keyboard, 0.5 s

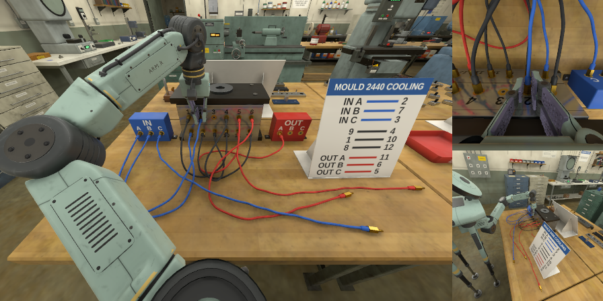R -95 273 497, 0 99 12, -100 0 -1, 13. Base. Head -14 41. Camera 405, 0 66 75, 100 0 0

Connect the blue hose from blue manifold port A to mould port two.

> s2 z10
